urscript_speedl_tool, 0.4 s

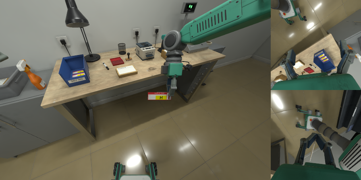R 161 315 288, 0 85 -53, 1 -53 -85, 1. L -431 125 237, 0 100 0, -100 0 0, 116. Base. Head 0 45. Camera 458, 0 71 70, 100 0 0

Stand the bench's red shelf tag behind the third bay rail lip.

speedl(in_tool([0.001, 0.000, 0.000, 0.00, 0.00, 0.00]), a=5) # right
rq_move(254) # right
speedl(in_tool([0.000, -0.003, -0.001, 0.00, 0.00, 0.00]), a=5) # left
rq_move(0) # left
set_base([-0.167, -0.008, -0.557])
set_head([0.00, 0.00])
